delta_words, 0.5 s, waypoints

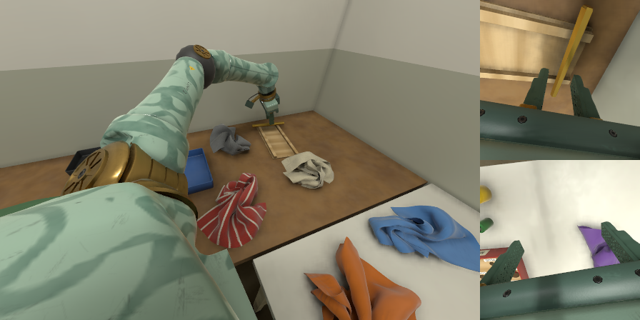R 309 232 -328, 0 100 0, -47 -1 88, 110. L 139 357 679, 23 94 25, -23 -19 95, 33. Base. Head 62 42. Camera 414, 0 67 74, 100 0 0

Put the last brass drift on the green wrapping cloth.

R right 0 L left 2 down 31 away 14 tipnear 4 cw 1 close 4 B500500500 E500500
